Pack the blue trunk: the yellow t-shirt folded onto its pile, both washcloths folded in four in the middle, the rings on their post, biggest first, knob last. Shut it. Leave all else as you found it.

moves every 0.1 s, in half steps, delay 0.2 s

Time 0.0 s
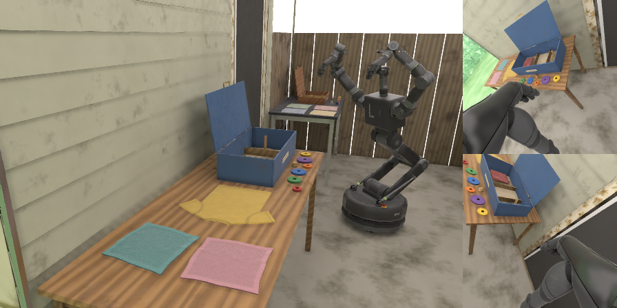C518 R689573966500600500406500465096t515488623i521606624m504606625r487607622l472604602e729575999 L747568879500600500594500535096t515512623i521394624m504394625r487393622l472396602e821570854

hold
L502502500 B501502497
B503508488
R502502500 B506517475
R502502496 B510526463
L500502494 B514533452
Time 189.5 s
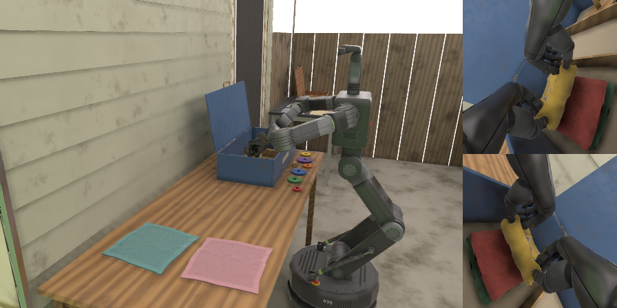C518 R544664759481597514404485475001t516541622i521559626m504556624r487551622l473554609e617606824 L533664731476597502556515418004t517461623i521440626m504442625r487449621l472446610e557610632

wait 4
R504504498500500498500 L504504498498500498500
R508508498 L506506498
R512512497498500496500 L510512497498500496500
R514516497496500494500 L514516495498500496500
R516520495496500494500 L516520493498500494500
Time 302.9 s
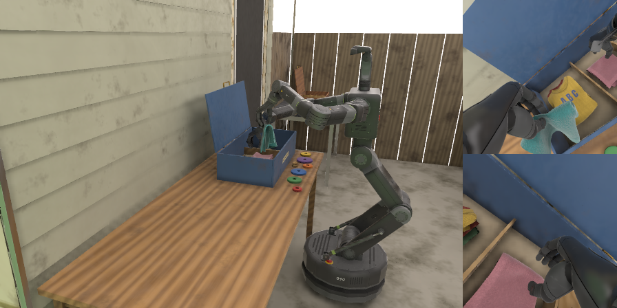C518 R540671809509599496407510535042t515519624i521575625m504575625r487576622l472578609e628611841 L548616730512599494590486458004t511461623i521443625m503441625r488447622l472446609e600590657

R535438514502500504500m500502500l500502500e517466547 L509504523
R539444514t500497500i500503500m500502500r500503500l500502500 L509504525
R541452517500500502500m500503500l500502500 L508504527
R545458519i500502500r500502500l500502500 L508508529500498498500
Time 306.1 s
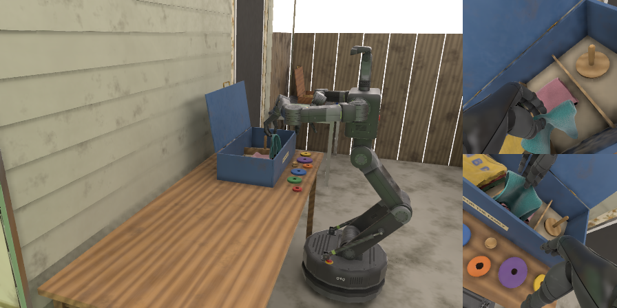C518 R622649811519598493408521534096t515488623i521605624m504607626r487607622l472604602e659601882 L566649797523597492591476466004t511461623i521443625m503441625r488447622l472446609e581600713

hold
hold
R500502498
R498502496 L500500498
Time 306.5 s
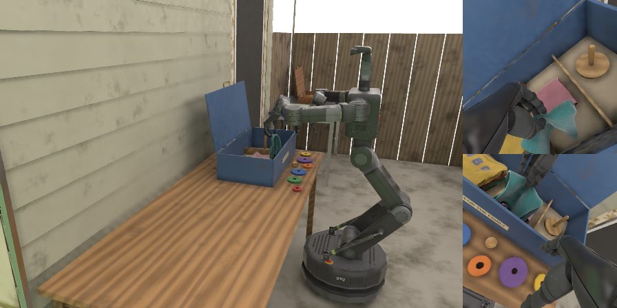C518 R622649811519598493408521534096t515488623i521605624m504607626r487607622l472604602e659601882 L566649797523597492591476466004t511461623i521443625m503441625r488447622l472446609e581600713

hold
hold
L500500498
hold
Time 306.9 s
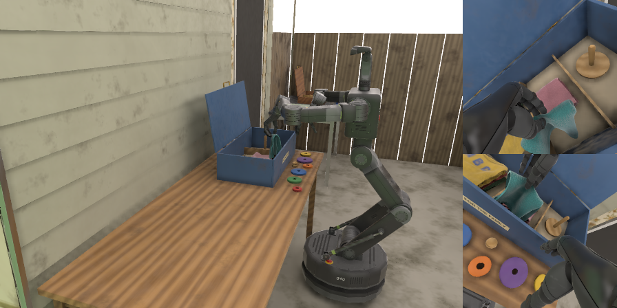C518 R622649811519598493408521534096t515488623i521605624m504607626r487607622l472604602e658601881 L566649797523597492591476466004t511461623i521443625m503441625r488447622l472446609e581600713

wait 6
L500506500t505489497
L496514502498500498500t505490497i499506498m501505499
L492524504t505491497
L486530505498500496500r500502500
L482536505498500496500
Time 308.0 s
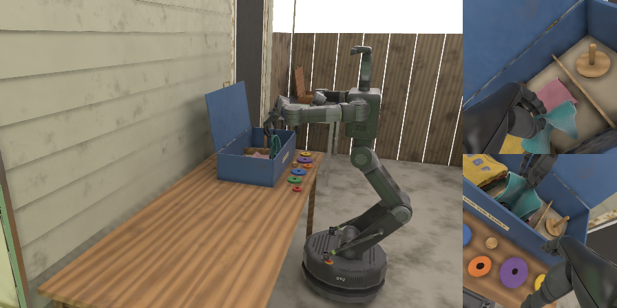C518 R622649811519598493408521534096t515488623i521605624m504607626r487607622l472604602e658601881 L566650797524597491591475466005t511461623i521443625m504441626r488447622l472446609e581600713

L478540507498500496500
L475540509498500496500t504491497
L471538510
L471538510500500496500
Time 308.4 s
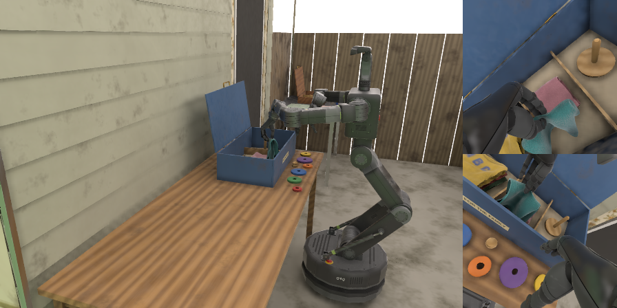C518 R622649811519598493408521534096t515488623i521605624m504607626r487607622l472604602e658601881 L562657799526596490590472466005t512462624i521443625m504442626r488448622l472446609e582604716

L469538510
L467536512500500498500
L467536512498500498500
L469536512
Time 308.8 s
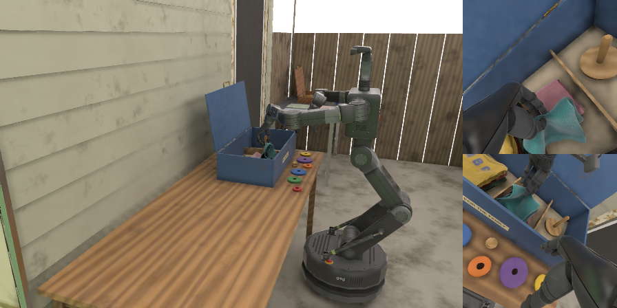C518 R622649811519598493408521534096t515488623i521605624m504607626r487607622l472604602e658601881 L556664801529595489589469466005t512463624i521443625m504442626r488448622l472446609e583607720

L469534510500498498500
L469534510
L469536510500500498500
L467536512
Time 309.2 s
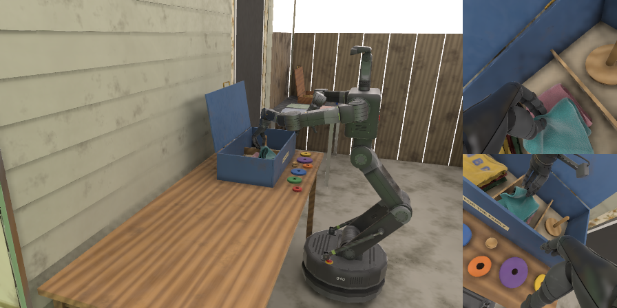C518 R622649811519598493408521534096t515488623i521605624m504607626r487607622l472604602e658601881 L549671803531594488588467467005t512463624i521443625m504442626r488448622l472446609e585610726

L467534512
L471530510
L475528509
L482520507500500500500
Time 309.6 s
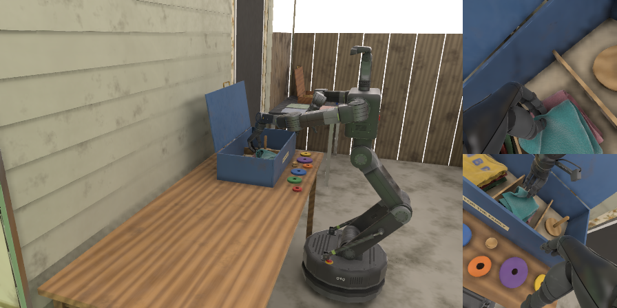C518 R622649811519598493408521534096t515488623i521605624m504607626r487607622l472604602e658601881 L543678806532594488588466467005t512463624i521443625m504442626r488448622l472446609e587613734

L488514503
L494508502
L498504500
hold
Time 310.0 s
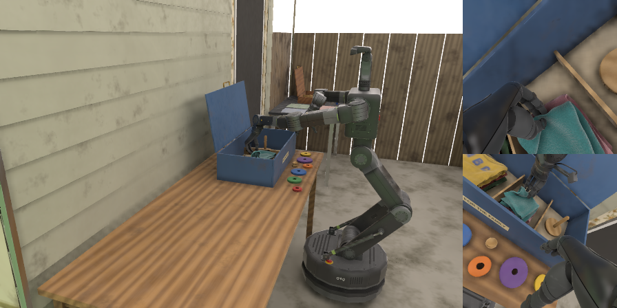C518 R622649811519598493408521534096t515488623i521605624m504607626r487607622l472604602e658601881 L540682807532594488588466467005t512463624i521443625m504442626r488448622l472446609e590615740

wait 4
L496502502
L492504504500500502500
L490506507
L492506505502500504500
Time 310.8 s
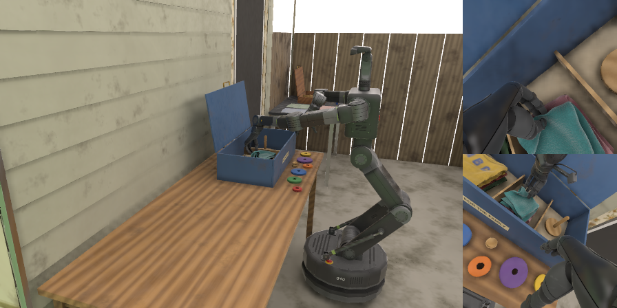C518 R622649811519598493408521534096t515488623i521605624m504607626r487607622l472604602e658601881 L539682807532594488588466467005t512463624i521443625m504442626r488448622l472446609e591615741

L494504504
Lt504491498i500505499
L500500500t504493499i500504499m500503499r500499500l500499500
L500500500500498502500t503499500i500500499m500500499r500495500l500495500
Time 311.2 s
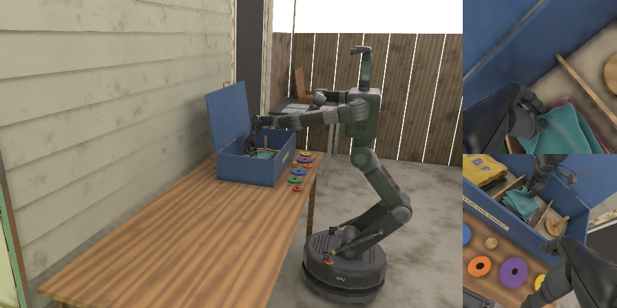C518 R622649811519598493408521534096t515488623i521605624m504607626r487607622l472604602e658601881 L537683808530595488588468466005t512462623i521443625m504442626r488448622l472446609e592615744

Lt503503500i500498500m500499499r500492500l500493500
L500498500502500504500t503503500
Lt503505500i499496500m500496499r500494500l500493500
L500498498t502504500i499496500m500497500l500496500
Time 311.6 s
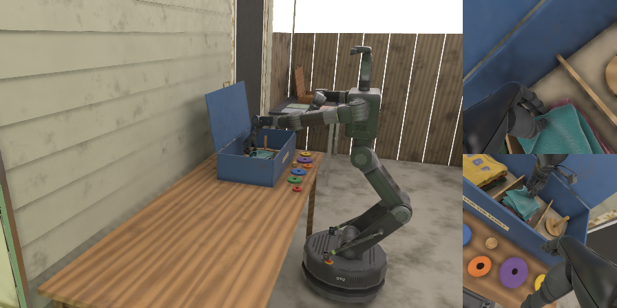C518 R622649811519598493408521534096t515488623i521605624m504607626r487607622l472604602e658601881 L537683809530595489589468467007t513464624i521442625m504441625r488444622l472442609e592615745

L500500500502500502500t502507500i500494500m500495500r500495500l500494500
L500498500502500504500t500503500i500497500l500497500
L500496498502500504500t499504500i500496500m500496500r500495500l500495500
L500496496502500504500t499502500m500497500e493492486
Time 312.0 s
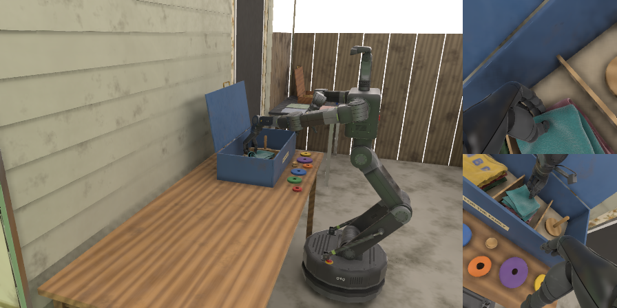C518 R622649811519598493408521534096t515488623i521605624m504607626r487607622l472604602e658601881 L537682809528595490589470466017t516469624i521437625m504438625r488438622l472436609e592615743

L500494498502500506500t499504500i500496500m500495500r500495500l500495500
L502490500502500506500t500502500m500497500r500497500l500497500
L502488500504500508500t500504500i500496500m500496500r500496500l500496500
L502482498503500510500
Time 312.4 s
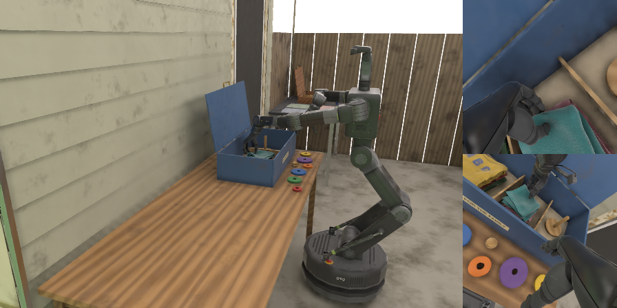C518 R622649811519598493408521534096t515488623i521605624m504607626r487607622l472604602e658601881 L536682809525596491590473466025t515473624i521433625m504433625r488433622l472431609e590614740

L504476494505500512500t500504500i500496500m500496500r500496500l500496500
L508468493505500514500
L510464493505500514500t500503500i500497500m500497500r500497500l500497500
L510464495505500512500t500503500i500498500
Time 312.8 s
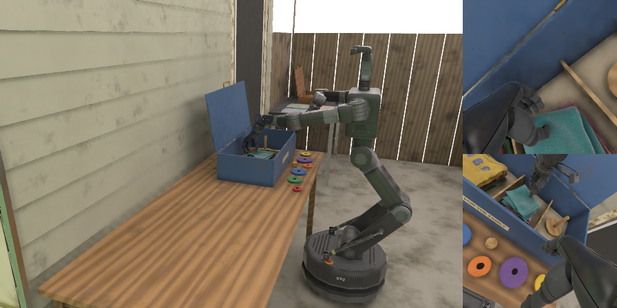C518 R622649811520598493408521534096t515488623i521605624m504607626r487607622l472604602e658601881 L536678809518598493592480465033t515477624i521429625m504429625r488428622l472427609e588613735

L506470494503500510500
L504478494504500506500
L504488496
hold
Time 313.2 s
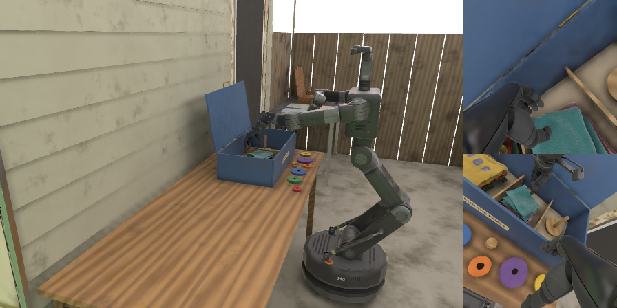C518 R622649811519598493408521534096t515488623i521605624m504607626r487607622l472604602e658601881 L537671808509599496593490465039t515480624i521426625m504426625r488426622l472424609e585610728

hold
hold
L504502494
L509502489498500498500
L515504481496500494500
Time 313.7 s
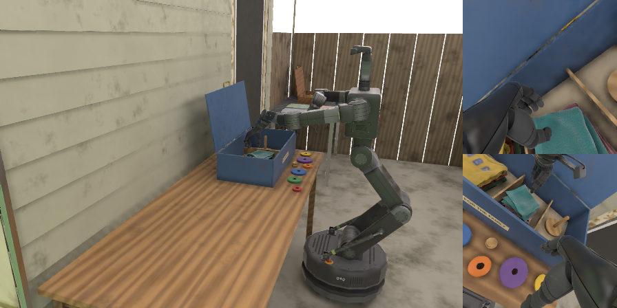C518 R622649811519598493408521534096t515488623i521605624m504607626r487607622l472604602e658601881 L538670807508600497593491465040t515481624i521426625m504426625r488425622l472424609e585610726

L519506477496500492500
L524512471497500490500
L524514469497500490500e496498474
L524518471497500488500
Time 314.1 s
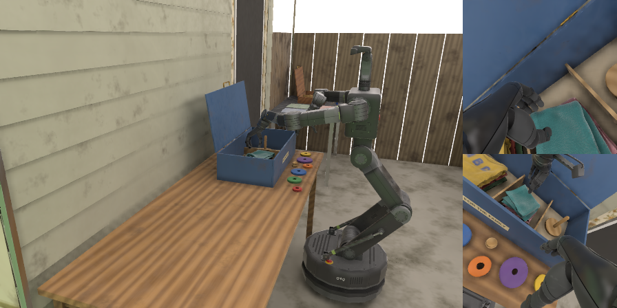C518 R622649811519598493408521534096t515488623i521605624m504607626r487607622l472604602e658601881 L540670805512599495593488465040t515481624i521426625m504426625r488425622l472424609e584610724

L522518473497500488500
L522524475495500490500
L517526479496500492500
L515528483
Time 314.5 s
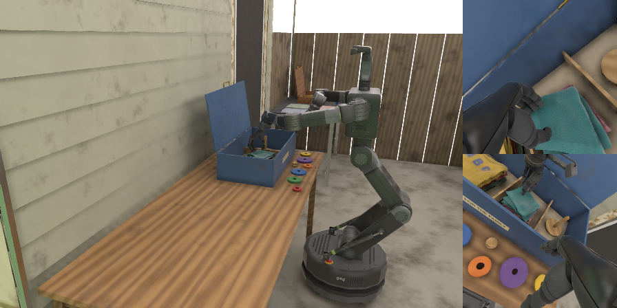C518 R622649811519598493408521534096t515488623i521605624m504607626r487607622l472604602e658601881 L545673799519598493592480466040t515481624i521426625m504426625r488425622l472424609e584610719

L513528487498500496500
L511526491
L506518492498500498500
L502510496
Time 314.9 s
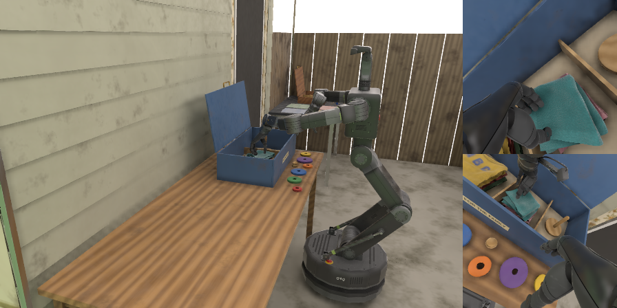C518 R622649811519598493408521534096t515488623i521605624m504607626r487607622l472604602e658601881 L548678795523597491591475466040t515481624i521426625m504426625r488425622l472424609e584613716

hold
hold
hold
L504502498
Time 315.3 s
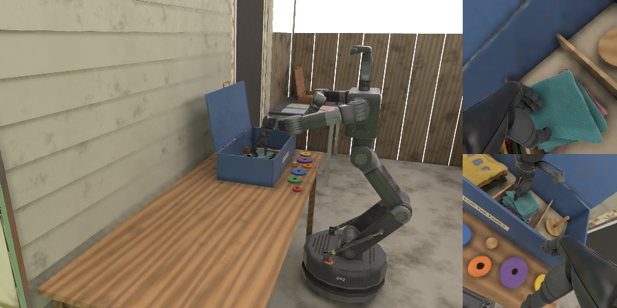C518 R622649811519598493408521534096t515488623i521605624m504607626r487607622l472604602e658601881 L548681795524597491590474466040t515481624i521426625m504426625r488425622l472424609e584614716

L508504498
L510506497
L514504497
L516504497
L520502497
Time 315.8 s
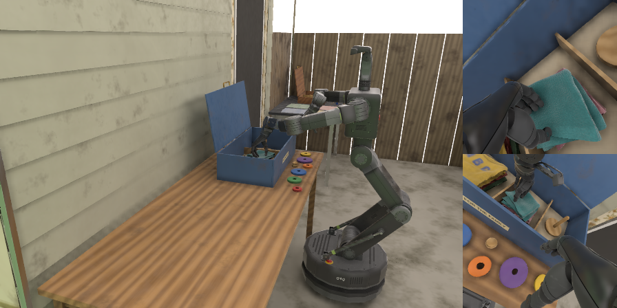C518 R622649811519598493408521534096t515488623i521605624m504607626r487607622l472604602e658601881 L550681794524597491591474466040t515481624i521426625m504426625r488425622l472424609e584614716

L520502497
L518502499
L514502499m500499500
L512502499
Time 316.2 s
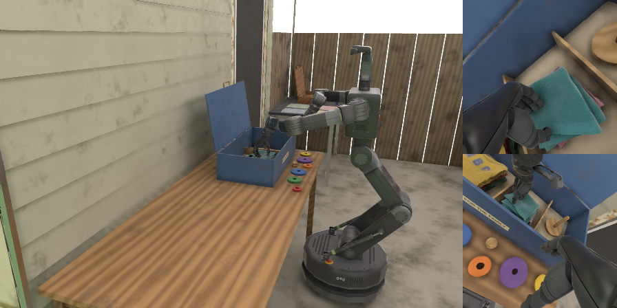C518 R622649811519598493408521534096t515488623i521605624m504607626r487607622l472604602e658601881 L553681794524597491591474466040t515481624i521426625m504426625r488425622l472424609e584615714

Lm500499501
Li501500500m500500501
hold
hold
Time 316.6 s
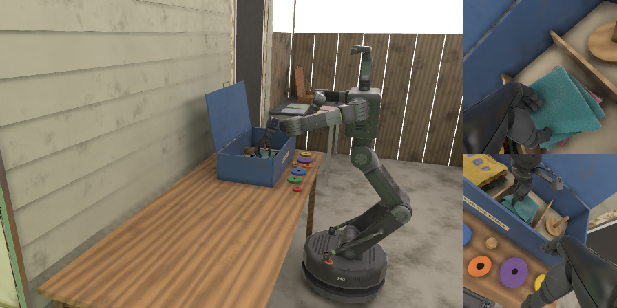C518 R622649811519598493408521534096t515488623i521605624m504607626r487607622l472604602e658601881 L555682794524597491591474466041t515481624i521425625m504425626r488425622l472424609e584615714

hold
L500498500r500499500l500499500
L500490500
L500480500502500502500t500502500i500499500m500499499r500498500l500498500
L500466498502500504500m500498499e495480490
L500452498504500506500t500503500i499497500m500497499r500498500l501497500e491468487
L500440496504500506500r500498500e491466485
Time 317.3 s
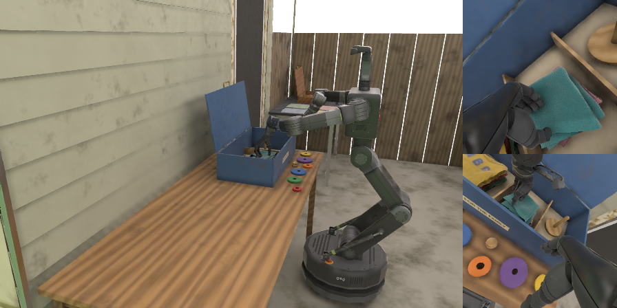C518 R622649811519598493408521534096t515488623i521605624m504607626r487607622l472604602e658601881 L555680794524597491591475466041t515481624i522425625m504425626r488424622l472423609e584614713

L502432494502500508500t500503500i500497500m500498500r500497500l500497500
L507424488502500506500t500503500i500497500m500497500r500496500l500497500
L511422481502500506500
L516426475502500506500t501504500i500496500m500496500r500496500l500496500
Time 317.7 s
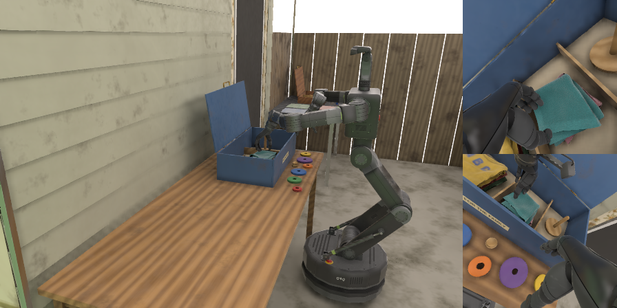C518 R622649811520598493408521534096t515488623i521605624m504607626r487607622l472604602e658601881 L554669794519598493592480466047t515484624i521423625m504422625r488422622l473420609e582608710

L518432471502500506500t501502500i500498500m500498500r500498500l500498500
L522442469502500504500t500505500i500495500m500495500r500496500l500496500e500468462
L524452469502500504500t500502500i500498500m500498500r500498500l500499500e502474462
L528464468t500506500i500494500m500494500r500495500l501498500e502476466
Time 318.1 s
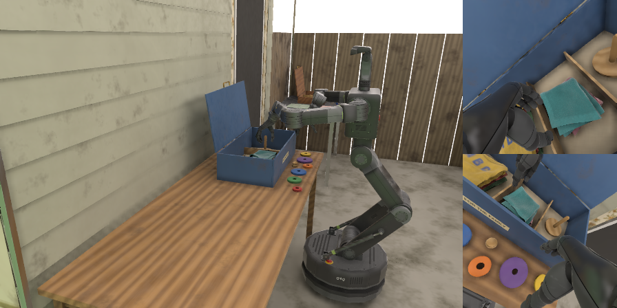C518 R622649811519598493408521534096t515488623i521605624m504607626r487607622l472604602e658601881 L557654789515599494593484466054t515488624i521419625m504419625r488418622l472415609e582602704

L532472466500500500500t500502500i500498500m500498500r500498500l500498500
L538474464t500506500i500494500m500494500r500494500l500496500
L540474464500500498500t500502500i500499500m500499500r500498499
L546480461t500507500i500494500m500494500r500494499l500495499
